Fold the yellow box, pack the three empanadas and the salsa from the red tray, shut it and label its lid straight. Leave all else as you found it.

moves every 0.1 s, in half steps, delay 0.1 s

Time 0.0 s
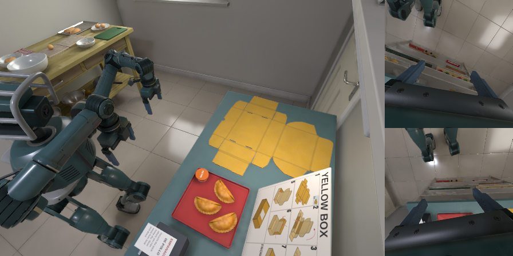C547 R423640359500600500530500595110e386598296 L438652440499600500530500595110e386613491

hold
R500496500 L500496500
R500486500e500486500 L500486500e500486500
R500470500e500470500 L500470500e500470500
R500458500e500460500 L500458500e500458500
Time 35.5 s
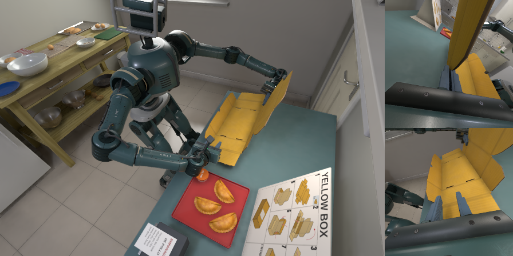C547 R511670388542542580588500453034e419616349 L581668445450525417414478545002e546638528

R504504501 L498518501495500490500
hold
hold
R522506488501506504500
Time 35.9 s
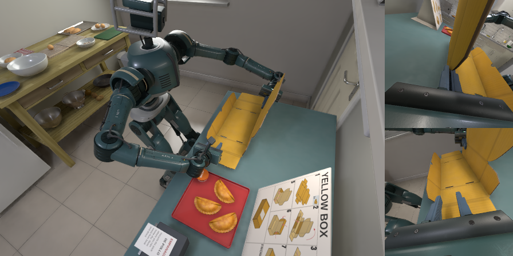C547 R511670388542542580588500453034e420616349 L581671446451526417413482545002e545639529

R549516473504514509500e547500503
R584528455506522516500
R608534444508528521500
R603532446509526519500
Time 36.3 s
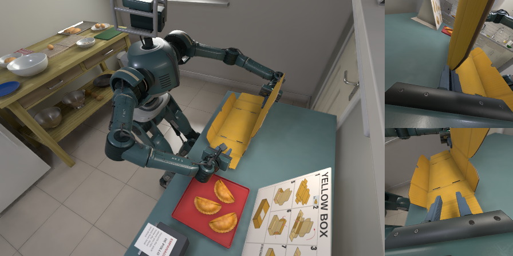C547 R528676380549544575580511441034e435618350 L581670446451526417413482545002e545639529

R580524461506522514500
R554514495502514509500 L500500500
R535506529499506504466e526496510
R528500548498506501500e517488505
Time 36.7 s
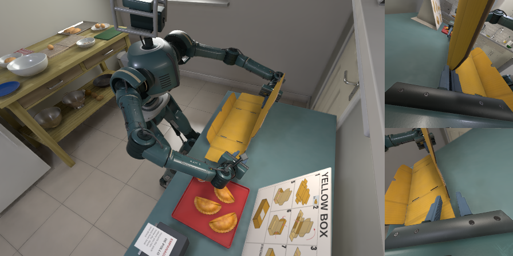C547 R541679378553546571572519434031e446621354 L581670446451526417413482546002e545639529

R527498551498508499500e512488503
R516500540498512501500
R503498526498518501500
R493496517496526501500
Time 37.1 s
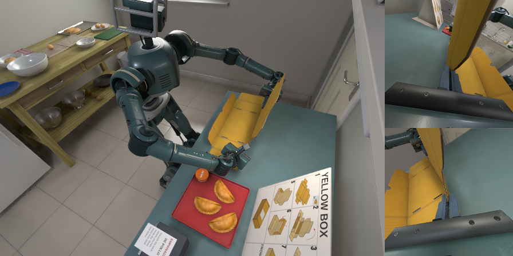C547 R544679386559547565566518427002e445618354 L582671446452526416412482544002e545639529

R486496519495534503500
R485496525493548504500
R487494532490558505500
R490494535490564505500
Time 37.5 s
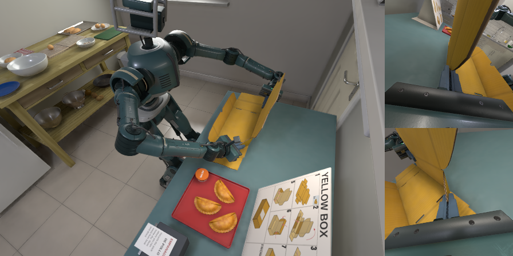C547 R541678390576553538535515408002e438610352 L581671446452526416413482545002e545639529

R494496536490564505500e546454521
R500496535490562505500e562486524
R503498534490558505540e568522524
R507500535494534505540e555528520
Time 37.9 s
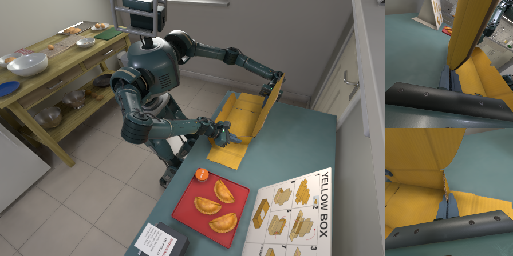C547 R540677396582557497491507401002e446604355 L581670446452526416413482545002e545639529

R510500536499506502540
R517498536505478497540
R518500540510456495540
R518500538512436493540
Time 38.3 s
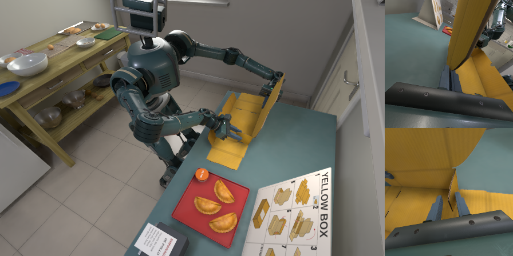C547 R542677404582558498492508401035e453607358 L581671446452526416412482545002e545639529

R517498534513422491540
R507496525513418491540
R496498515513418491540
R474502511505412483537
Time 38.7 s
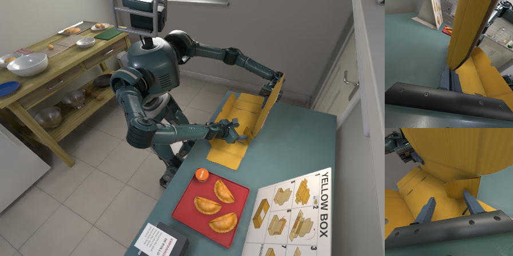C547 R545677410569550553553516416075e448611355 L581671446452526416413482545002e545639529

R450510508493404467500e501554496
R425514493492426469500
R410510474496464484500
R412502452
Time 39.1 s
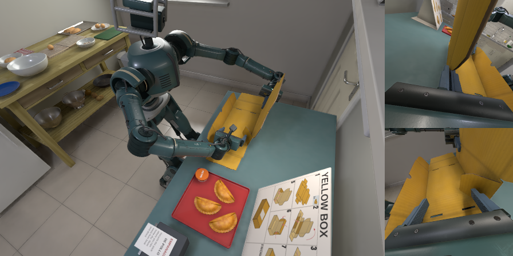C547 R530679407543543579588500452104e442619352 L581671446451526417413482545002e545639529

R431490436
R446478428
R450468427e442480492
R450472448e443482494
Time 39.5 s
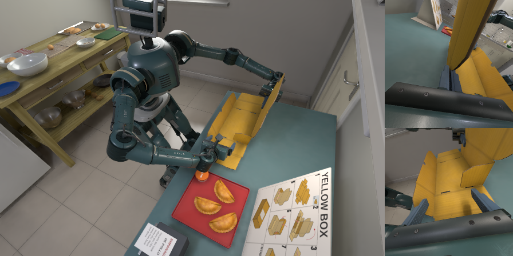C547 R518676395543543580588500452104e430618350 L581671445451526417413482546002e545639529

R450482479e445488497
R459500511
R479518536
R505530547
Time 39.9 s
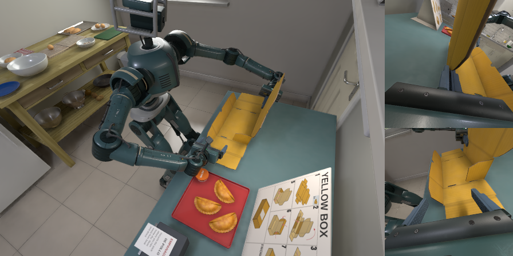C547 R508675393543543580588500452104e419616349 L581670446451526417413482545002e545639529

R530530546
R549522526
R562512501
R566504496e564504510
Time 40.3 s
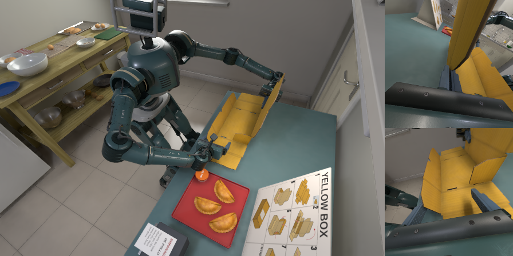C547 R518679399543543580588500453104e430619349 L581671446451526416413482545002e545639529

R566500509e563502514
R557500525e552506513
R539502538e537506510
R522500533e523500507
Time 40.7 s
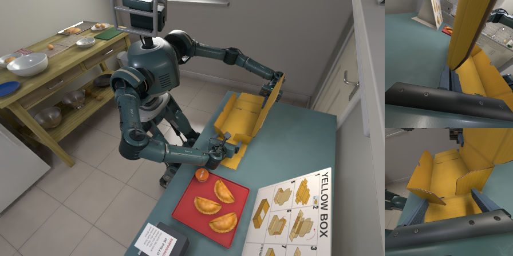C547 R529680403542543580588500453104e441620352 L581671446451526417413482546002e545639529

Re510496503
hold
hold
R502500501
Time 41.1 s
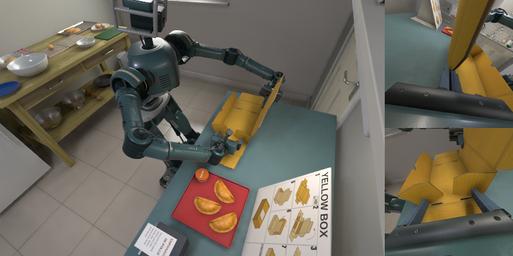C547 R530679405543543580588500453103e442619352 L581670446451526417413482546002e545639529

hold
R504500509501500498503
R511498528501502498500
R520498545500502500503
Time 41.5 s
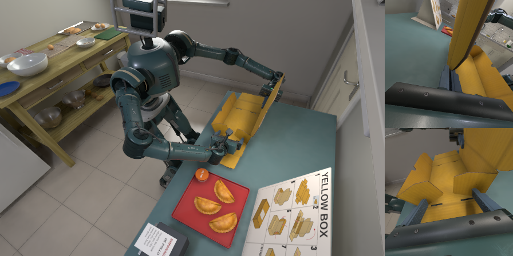C547 R531679407543542580588500452107e443620353 L581670446451526417413482546002e545639529

R528498554
R529498552
R521500542
R515500529
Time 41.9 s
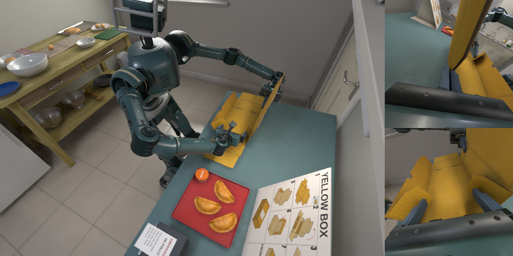C547 R537679417543543579588500452109e449620355 L581671446451526417413482546002e545639528

R508500515
hold
hold
hold
hold
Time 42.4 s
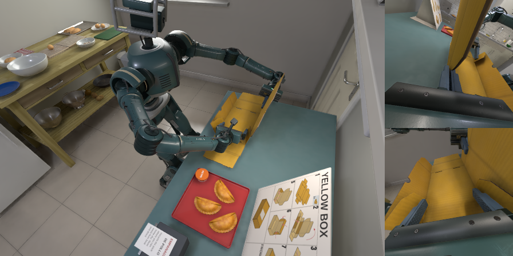C547 R538679419543542579588500452109e451620356 L581671446451526417413482546002e545639528

hold
hold
hold
hold
L501500498
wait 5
R499502502
hold
hold
R500502500
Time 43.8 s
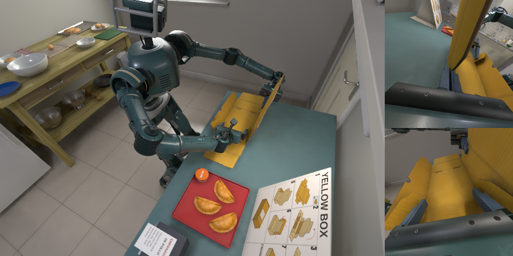C547 R537679419543542579588500452109e450620356 L581671446451526417413482546002e545639528

hold
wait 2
R476478468500502500490e467478484 L498498499493498494500
R452454443502504499490 L495498503489498488500
R451432455512504493490 L490498505488500484500
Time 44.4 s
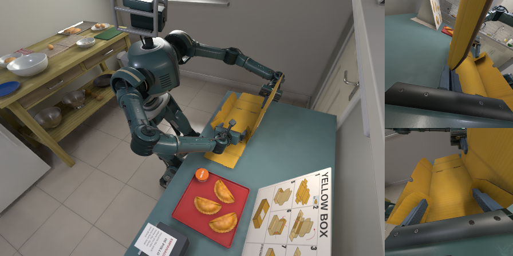C547 R533674413545542579587500451100e443617353 L580670446452525416412487546002e545639531

R463430485522500488490 L490500505487500480500
R470452516530498484471e455528489 L490500505487500480500
R471482535530500484500e470546496 L492500506488500482500
R487508530520500489500e494538500 L494500505493500488500
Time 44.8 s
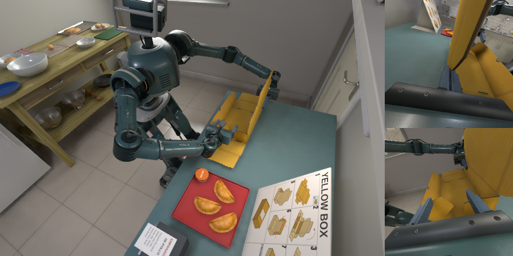C547 R525665415549521585587500450072e433622350 L578670447455525414412503547002e544640538

R509520513e513524504
R528522496
R536520483500500500494
R538522476
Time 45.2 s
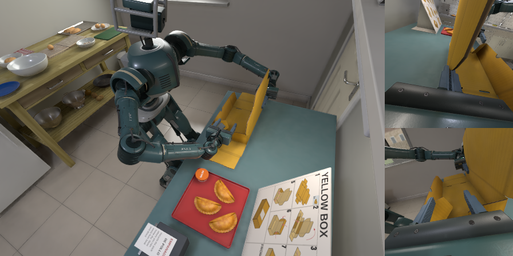C547 R528667416549516586587500451065e435626351 L578670447457527414411505546002e544640540

R536524477
R521520485496500501500
R509518492
hold
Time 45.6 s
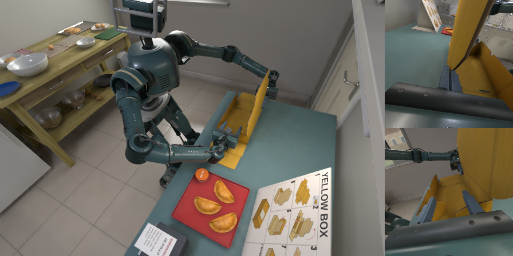C547 R534669413548515586587501451064e441628353 L578671448457527414411505546002e544640540

hold
R492500498494500500506
R480486503494498500500
R465482515
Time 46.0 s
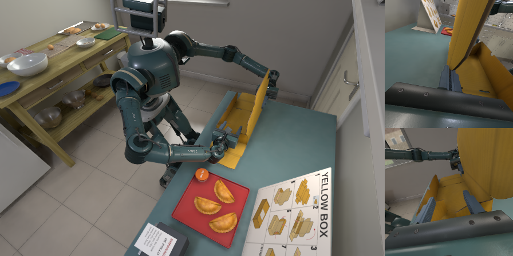C547 R532667413547516587588501452070e439626352 L578670447456527414412505547002e544640539

R457486525e465484490 L500500500
R472492519e481486494
hold
hold
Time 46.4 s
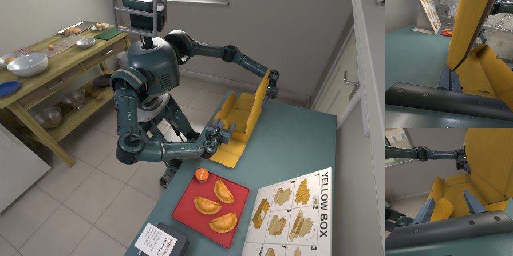C547 R526665416547517586588500452070e435624351 L578670447456526414412505547002e544640539

hold
R504490501
R506484502
R504488501
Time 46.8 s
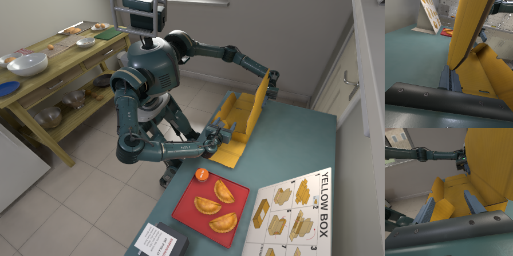C547 R527664416547517587588500452070e435624351 L578670447456526414412505546002e544640539

hold
hold
hold
hold
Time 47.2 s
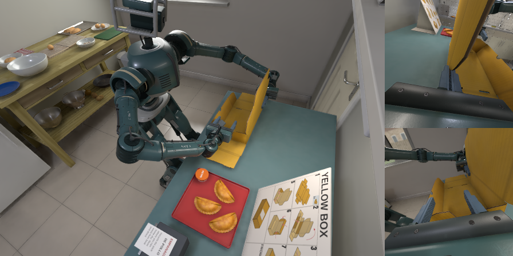C547 R527663417547517587588500452070e435623351 L578670447456526414412505546002e544640539

hold
R500502500
R498518501500498500500
R498532501
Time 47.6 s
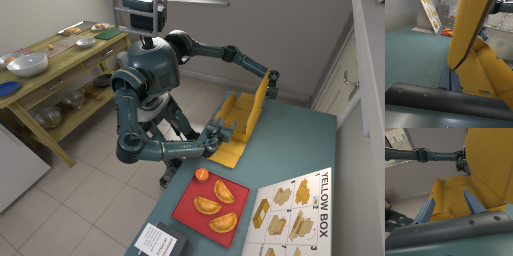C547 R527663416547517587588500452070e435623351 L578670447456526414412505546002e544640539

R516528494
R536522483500500500494
R544526477
R541526481
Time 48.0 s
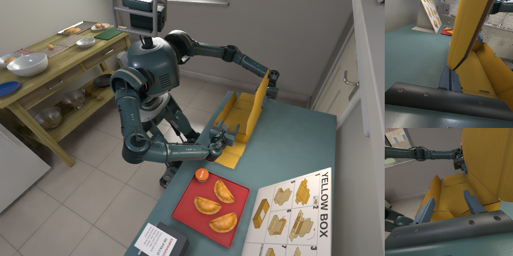C547 R533668413546517587588501453064e441627353 L578670447456527414411505546002e544640539

R524518490
R510516495
R504516495
hold
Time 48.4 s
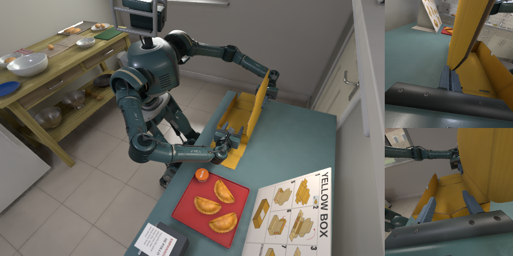C547 R536669413546516587589500454064e444628354 L578670447457527414411505546002e544640539

hold
L501498498494502500530
hold
hold
hold
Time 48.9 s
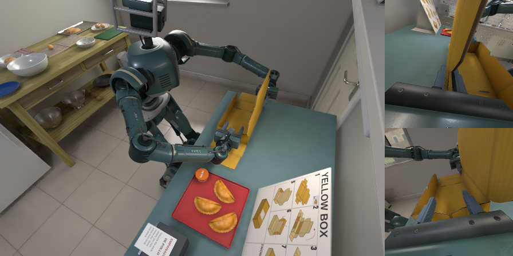C547 R536669413546516587588500453064e444628354 L578670447456526414412506547025e544640539

hold
hold
L502504507502500501540
L504508522506500500540
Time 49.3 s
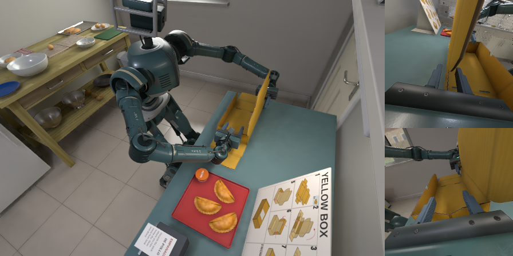C547 R536669412546516587588500453064e444628354 L578670448456525414412506547038e544641539

L509512542513498498540
L513516562518498497533
L514520568520500495500
L512520566520500495500
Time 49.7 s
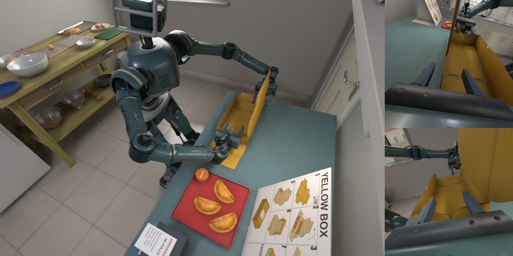C547 R536669412546516587588500453064e444628354 L579673460458536417411502546074e543638547

L504518545515500498500
L488518513
L465516498e492494527
L446508505
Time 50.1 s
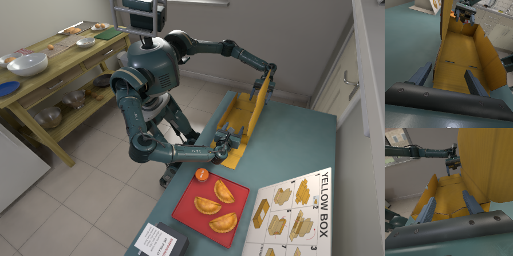C547 R536669412546516587588500453064e444628354 L578676465458542420411500546080e542636551

L436500505
L429500488500500500500
L433500464
L441500444
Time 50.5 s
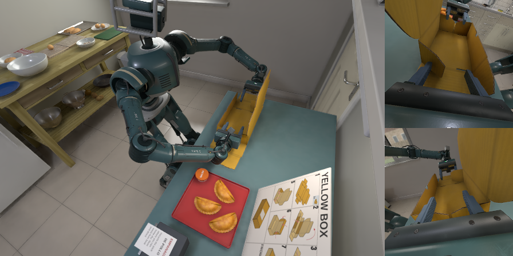C547 R536669412546516587588500453064e444628354 L564677464459542419411500546080e539635561

L458500442
L479500458
L499502498
L514502546
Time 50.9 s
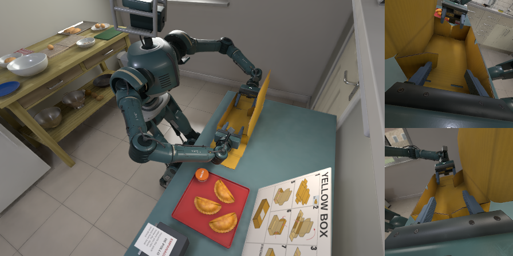C547 R536669412546516587588500453064e444628354 L556677455458542420411500546080e540636559

L527498579
L536490585
L538480584e483478539
L537472581e484474535
